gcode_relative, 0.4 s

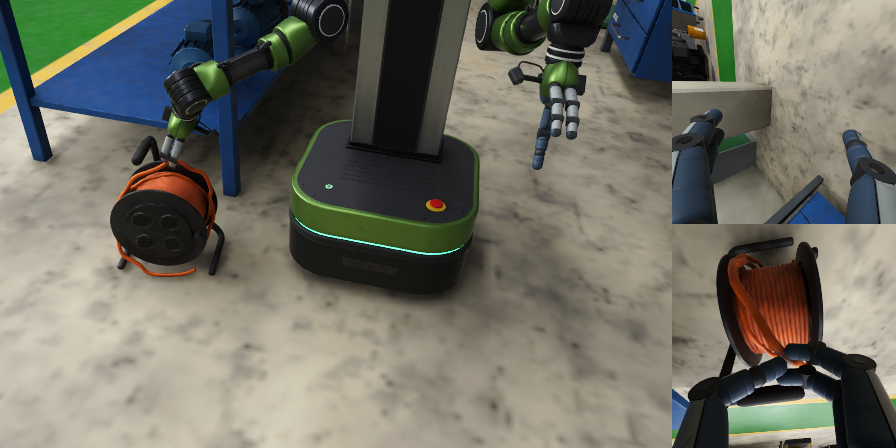R 249 -504 317, 9 -33 -94, 99 15 4, 0, tips 0 -6 128, 12 9 134, -12 -1 126. L 429 280 604, 77 0 -64, -64 0 -77, 126, tips 0 75 145, 12 -74 147, -12 -74 147. Camera 1296 75 1042, -78 -13 -61, -21 98 7

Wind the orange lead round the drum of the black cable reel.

T1 G91 G1 X-4.2 Y22.9 Z-40.9 A-5.5 B-1.3 C1.2 S0.0
T2 G91 G1 X-0.1 Y0.1 Z0.0
